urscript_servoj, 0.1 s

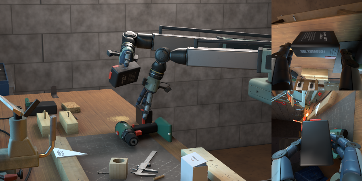R joints 17 95 260 64 -87 82, 782 -170 236, 34 83 -44, 7 -49 -87, 68, tips 0 -44 145, 12 41 147, -12 40 146. L joints -33 91 247 -4 -71 -67, 686 -227 65, 31 -13 -94, 19 98 -7, 126, tips 0 75 146, 12 -75 146, -12 -74 147. Torso joints 677. Camera 1273 1494 542, -30 -93 -21, -95 31 0
servoj([0.3024, 1.6546, 0.260, 1.1131, -1.5271, 1.4315]) # right
rq_move(118) # right
set_thumb([0.000, -0.044, 0.145]) # right
set_index([0.012, 0.041, 0.147]) # right
set_middle([-0.012, 0.040, 0.146]) # right
servoj([-0.5795, 1.5845, 0.247, -0.0692, -1.2435, -1.1614]) # left
rq_move(0) # left
set_thumb([0.000, 0.075, 0.146]) # left
set_index([0.012, -0.075, 0.146]) # left
set_middle([-0.012, -0.074, 0.147]) # left
set_torso([0.677])

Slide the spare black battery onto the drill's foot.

servoj([0.2990, 1.6567, 0.260, 1.1136, -1.5248, 1.4350]) # right
rq_move(148) # right
set_thumb([0.000, -0.014, 0.139]) # right
set_index([0.012, 0.015, 0.142]) # right
set_middle([-0.012, 0.015, 0.142]) # right
servoj([-0.5775, 1.6439, 0.247, -0.0676, -1.3026, -1.1676]) # left
set_thumb([0.000, 0.076, 0.146]) # left
set_index([0.012, -0.074, 0.147]) # left
